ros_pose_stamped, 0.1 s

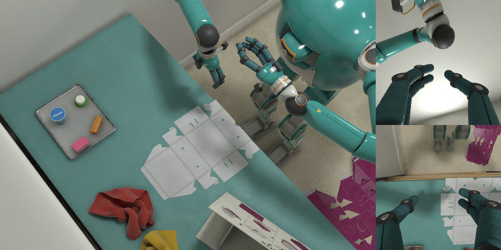R 439 -130 158, -7 5 -100, -6 100 5, 79, tips 0 -49 146, 12 48 147, -12 48 147. L 409 -28 439, 4 -99 11, 90 9 43, 20, tips 0 20 145, 12 -17 146, -12 -17 146. Base. Camera 1073 480 1624, -28 -31 -91, -79 61 4
right_pose: {position: {x: 0.4388, y: -0.1305, z: 0.1585}, orientation: {x: 0.029, y: -0.999, z: -0.024, w: 0.034}}
right_gripper: {position: 0.0794}
right_thumb: {thumb_x: 0.0000, thumb_y: -0.0489, thumb_z: 0.1459}
right_index: {index_x: 0.0115, index_y: 0.0477, index_z: 0.1466}
right_middle: {middle_x: -0.0115, middle_y: 0.0477, middle_z: 0.1466}
left_pose: {position: {x: 0.4094, y: -0.0279, z: 0.4388}, orientation: {x: 0.557, y: 0.365, z: -0.383, w: 0.640}}
left_gripper: {position: 0.0198}
left_thumb: {thumb_x: 0.0000, thumb_y: 0.0203, thumb_z: 0.1449}
left_index: {index_x: 0.0115, index_y: -0.0166, index_z: 0.1463}
left_middle: {middle_x: -0.0115, middle_y: -0.0166, middle_z: 0.1463}
base: {forward: 0.0000, left: 0.0000, turn_left: 0.000}

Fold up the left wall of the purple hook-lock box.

right_pose: {position: {x: 0.4461, y: -0.1224, z: 0.1485}, orientation: {x: 0.029, y: -0.999, z: -0.024, w: 0.032}}
right_gripper: {position: 0.0800}
right_thumb: {thumb_x: 0.0000, thumb_y: -0.0486, thumb_z: 0.1459}
right_index: {index_x: 0.0115, index_y: 0.0475, index_z: 0.1466}
right_middle: {middle_x: -0.0115, middle_y: 0.0475, middle_z: 0.1466}
left_pose: {position: {x: 0.4614, y: -0.0177, z: 0.4288}, orientation: {x: 0.478, y: 0.463, z: -0.375, w: 0.646}}
left_thumb: {thumb_x: 0.0000, thumb_y: 0.0189, thumb_z: 0.1451}
left_index: {index_x: 0.0115, index_y: -0.0184, index_z: 0.1461}
left_middle: {middle_x: -0.0115, middle_y: -0.0184, middle_z: 0.1461}
base: {forward: -0.0002, left: -0.0002, turn_left: 0.000}
